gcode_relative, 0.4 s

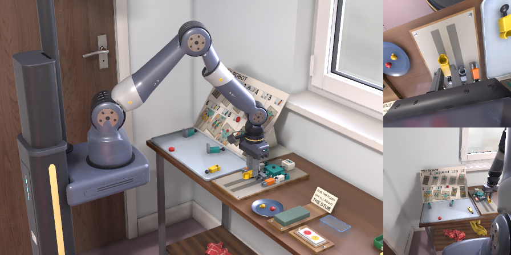R 507 -203 60, -1 0 -100, -1 100 0, 19. Base. Camera -629 -1614 1032, 48 77 -41, 85 -53 0

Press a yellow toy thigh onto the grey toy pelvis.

G91 G1 X0.9 Y-1.6 Z-4.3 A0.0 B0.0 C0.0 S0.0
